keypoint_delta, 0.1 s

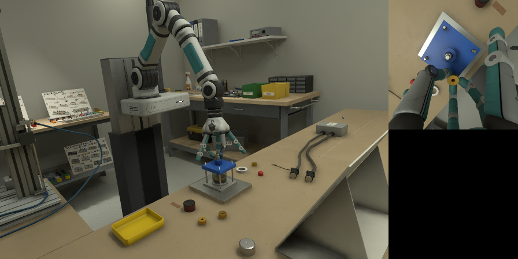R 63 346 931, 0 99 -17, -41 16 90, 20, tips 0 -18 146, 100 -33 140, 11 14 146, -11 14 146, -100 -32 140. Camera 465, -2 25 97, 100 8 0

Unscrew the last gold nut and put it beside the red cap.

R501497493495506527504498498t500508496i500500500m497494497r503495498l500500500
